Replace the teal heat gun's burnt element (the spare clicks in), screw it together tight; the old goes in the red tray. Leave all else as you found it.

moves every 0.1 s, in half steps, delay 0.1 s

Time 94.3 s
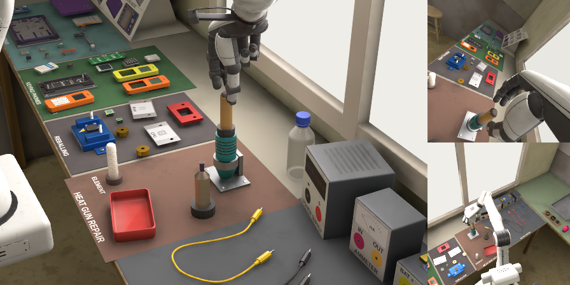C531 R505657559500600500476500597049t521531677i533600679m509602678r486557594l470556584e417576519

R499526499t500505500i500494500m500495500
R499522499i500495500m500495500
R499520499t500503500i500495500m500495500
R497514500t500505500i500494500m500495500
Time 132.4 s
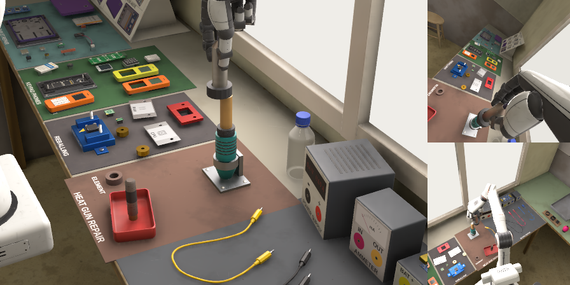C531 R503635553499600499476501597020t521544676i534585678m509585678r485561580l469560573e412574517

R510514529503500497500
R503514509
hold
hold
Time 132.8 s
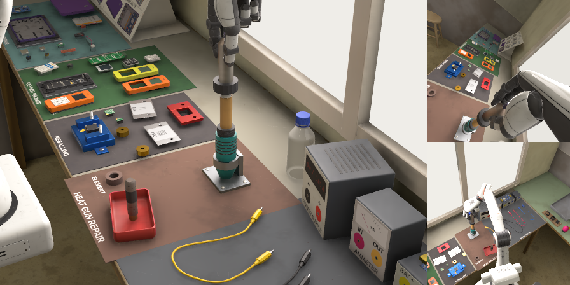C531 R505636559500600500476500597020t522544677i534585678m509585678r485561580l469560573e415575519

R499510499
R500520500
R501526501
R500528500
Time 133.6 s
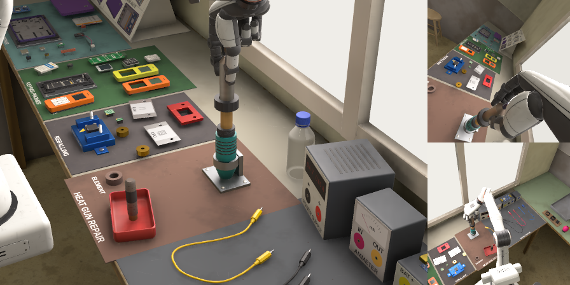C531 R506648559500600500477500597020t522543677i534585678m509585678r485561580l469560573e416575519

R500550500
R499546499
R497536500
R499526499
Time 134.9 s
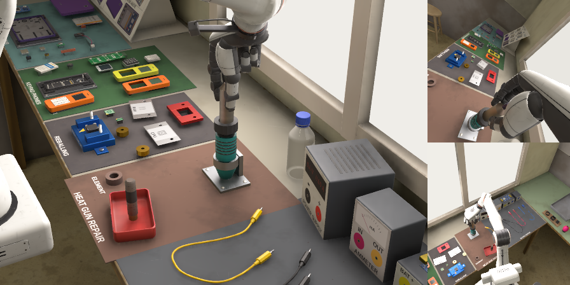C531 R506661559500600500477500597024t523541677i535587678m509586678r485561580l469560573e418576519

R518518513495502527500t500498500i500502500m500503500
R528532521493502534500t500492499i500509499m500510499r500497504l501497503
R533544526492504535500t499486499i499514500m500515500r501496505l500498504
R536548529492504535500t499484499i499517500m500518500r500498509l501497508
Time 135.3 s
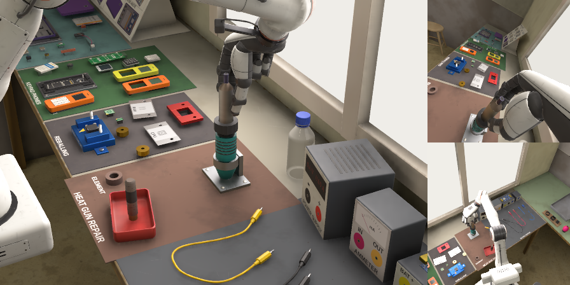C531 R509666562480598496478499598036t522536677i535594678m509593678r485559582l469558574e431584521

R535546528493504534500t499485500i499516500m500517500r500499507l500499505
R529538522493504534500t500493500r500500504l501500503
R519528520493504531500r500500503l501500502
R494516549495502521500r500500503l501500502
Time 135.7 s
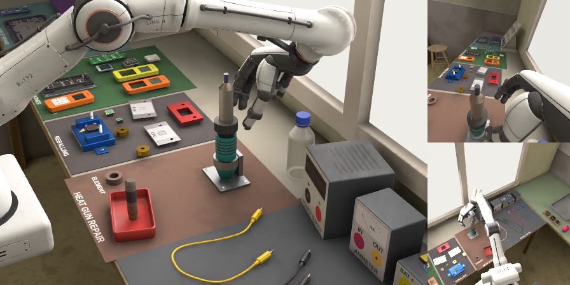C531 R515675568455589492481500598071t521520676i533612678m509612678r486557590l469556580e451605526

R468506580r500500503l500500502
R449498559r500500502l500500502
R449496513
R488496476r500500501l501499502
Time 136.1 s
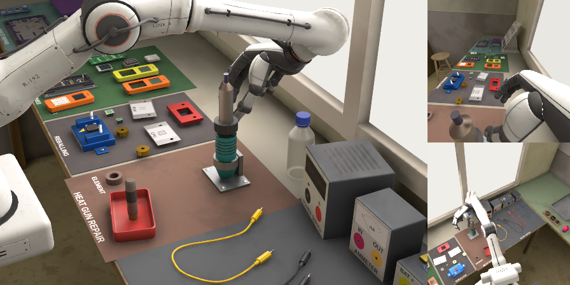C531 R508677579449586489481501598072t522520676i533613678m509613678r486557593l469556583e453609532

R532496459
R530500436t503494501
R499500424t503493501
R459498439t505492501
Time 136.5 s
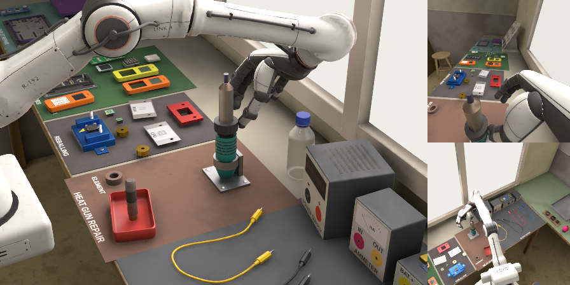C531 R512676570450586490481500598068t518523676i533613678m509613678r486557594l470555585e454609528

R437498466t506495501
R465498475t506500500
R515498475t505504500
R551500504t500504500
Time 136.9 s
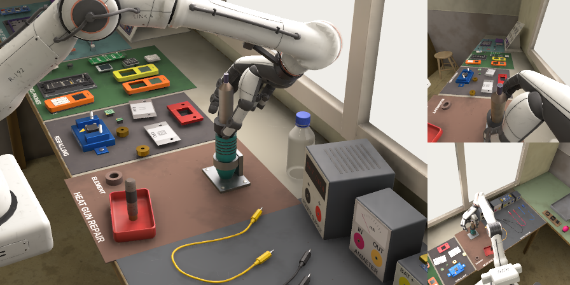C531 R505676561450586491481500598075t524516677i533613678m509613678r486557594l470555585e447599524

R560502543t498503500
R537500575t497502500
R494500593t498501500
R459496577
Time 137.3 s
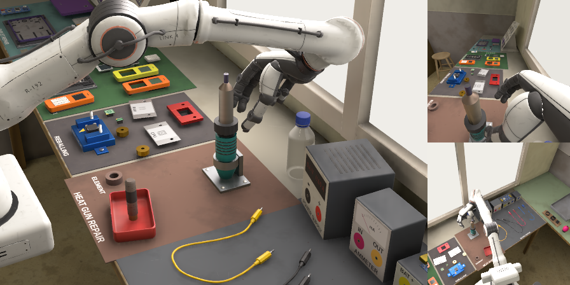C531 R515677572449585490481500598072t522519677i533613678m509613678r486557594l470555585e456613527

R442496532
R469496488
R518496467
R536500444t503495500
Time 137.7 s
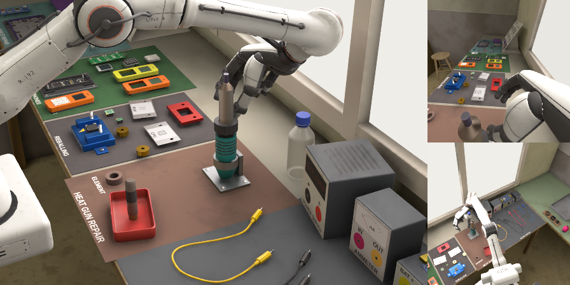C531 R508676577450586490481500598066t519526676i533613678m509613678r486557594l470555585e451605531

R512500425t503493500
R474498431t505493500
R440498457t505495501
R450498473t506498501
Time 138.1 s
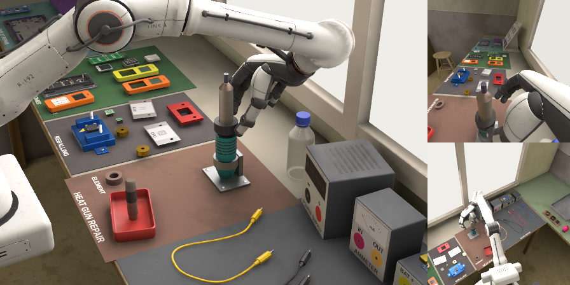C531 R508677564450586491481499598075t518517676i533613678m509613678r486557594l470555585e452605525

R495496474t506503501
R525498474t502504500
Rt499503500
R502498496t497503499
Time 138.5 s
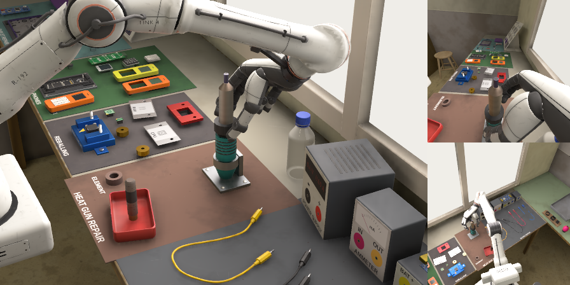C531 R508677559450586491481500598074t524518677i533613678m509613678r486557594l470555585e449602523

Rt498502500
hold
R511500514
R535500544
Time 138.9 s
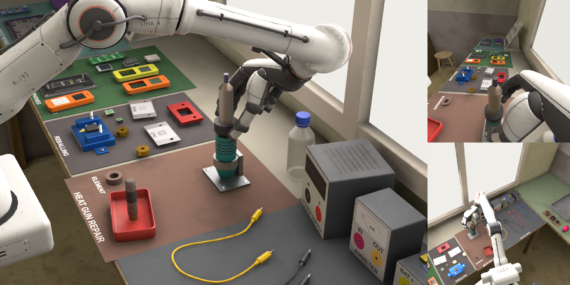C531 R508677560450586491481500598071t522520677i533613678m509613678r486557594l470555585e450602523

R542500571
R507500589
R469498587
R446496545
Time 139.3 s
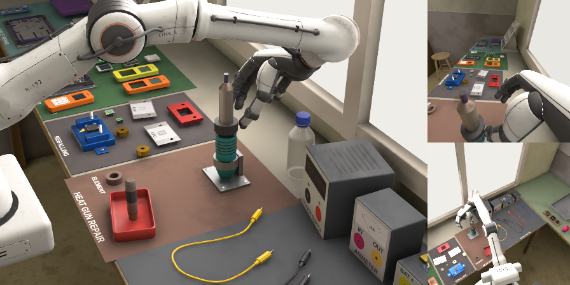C531 R512677575449585490481500598071t522520677i533613678m509613678r486557594l470555585e455612529

R456496500
R504496469
R535500450t502496500
R522502430t502490500
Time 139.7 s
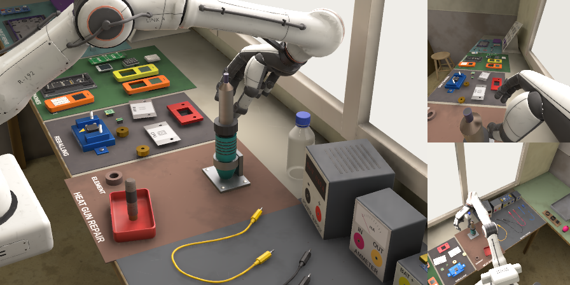C531 R509677576450586490481500598063t519529676i533613678m509613678r486557594l470555585e451605530

R485500426t503488501
R448498445t508487501
R440500468t510494501
R478498474t508500500
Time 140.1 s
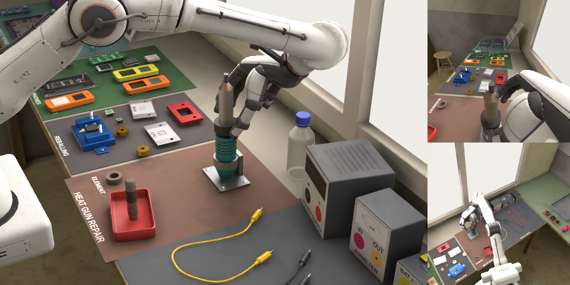C531 R505677563450586491481499598078t520513676i533613678m509613678r486557594l470555585e449602525

R529498481t503503500
R558500514t498505500
R558502555t497505500
R521502587t497504500
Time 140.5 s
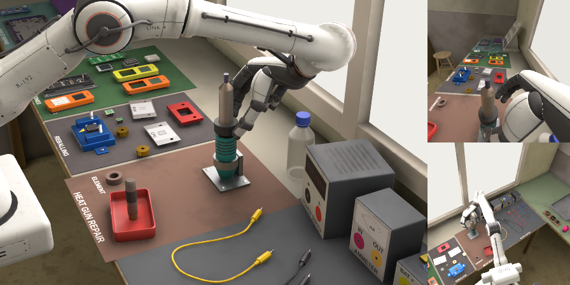C531 R512677564450586491482500598075t524517677i533613678m509613678r486557594l470555585e452605524

R479500594
R452496559
R447496511
R487496477
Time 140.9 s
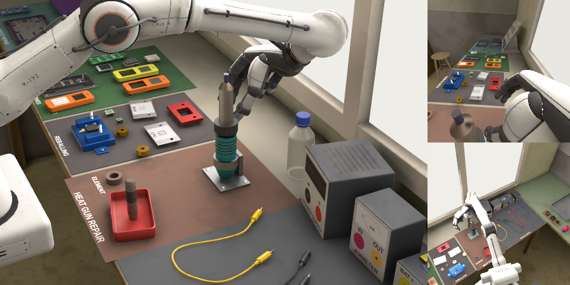C531 R508678579449586489481501598071t521520677i533613678m509613678r486557594l470555585e453608532

R531498457
R530502436t503492501
R497500423t504490501
R457498439t507489501
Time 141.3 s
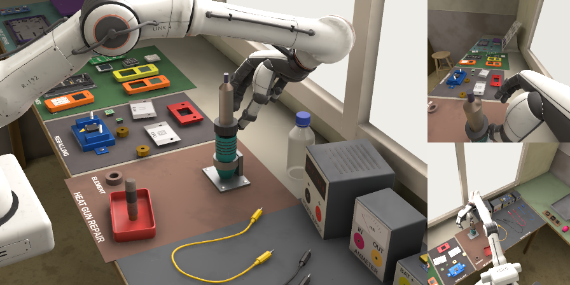C531 R511678570450586490481500598068t516524676i533613678m509613678r486557594l470555585e453608528

R435498463t509494501
R465498475t507500500
R516496476t504503500
R552500506t499504500
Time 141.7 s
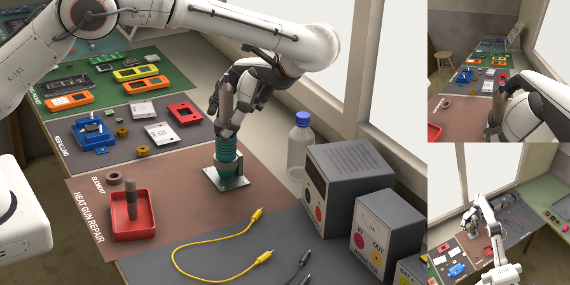C531 R504677561450586491481500598076t524516677i533613678m509613678r486557594l470555585e447599524

R561502547t497504500
R533502579
R491500596
R457498574
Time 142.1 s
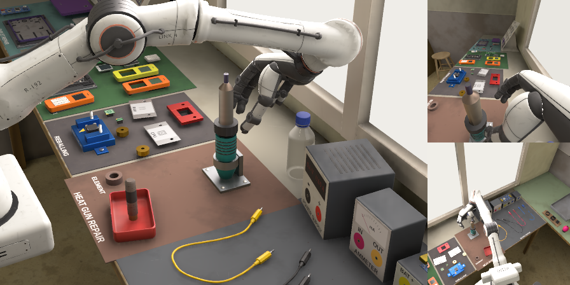C531 R514678572449585490481500598072t522519677i533613678m509613678r486557594l470555585e456612527

R441496528
R472496485
R521496464
R534500443
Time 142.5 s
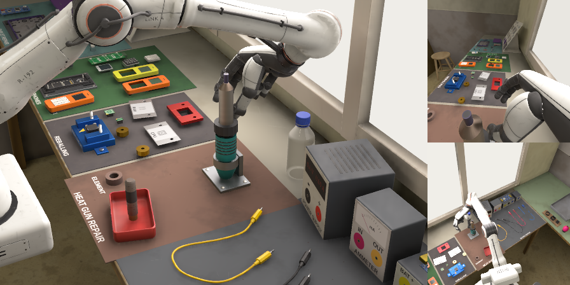C531 R507677577450586490481500598064t519528676i533613678m509613678r486557594l470555585e450605531

R509500425t503490501
R468498431t505488501
R436498456t508491501
R451498474t508497500
